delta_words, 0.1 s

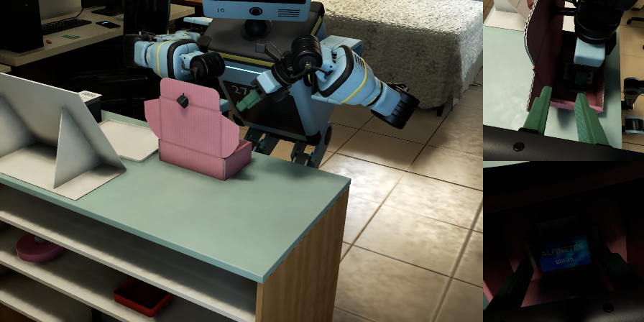R -76 660 1467, -1 100 -1, -86 0 51, 80. L 29 517 1373, -65 72 27, 50 14 85, 30. Base. Camera 726, 1 44 90, 100 -3 0

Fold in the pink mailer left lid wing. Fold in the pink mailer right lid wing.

R left 4 up 31 away 4 tipnear 1 ccw 5 tipleft 1 close 2 L right 0 B500500500
